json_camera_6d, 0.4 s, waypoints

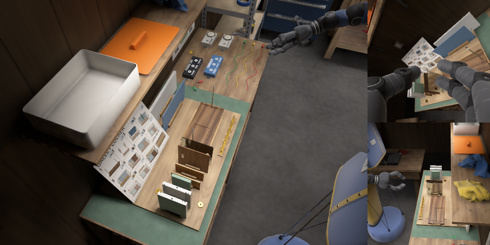R 403 -345 1285, -89 37 27, 32 9 94, 25, tips 0 -25 176, 15 23 178, -15 23 178. Base. Camera 1332, -1 -61 -79
{"arm": {"position": [0.403, -0.345, 1.285], "rotation": [-0.322, -0.926, 0.197, 0.323, 0.088, 0.942], "gripper": 0.025, "thumb": [0.000, -0.025, 0.176], "index": [0.015, 0.023, 0.178], "middle": [-0.015, 0.023, 0.178]}, "base": [0.000, 0.000, 0.000]}

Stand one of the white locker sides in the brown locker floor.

{"arm": {"position": [0.319, -0.261, 1.288], "rotation": [-0.256, -0.730, 0.634, 0.425, 0.505, 0.752], "gripper": 0.026, "thumb": [0.000, -0.025, 0.176], "index": [0.015, 0.023, 0.178], "middle": [-0.015, 0.023, 0.178]}, "base": [0.000, 0.000, 0.000]}
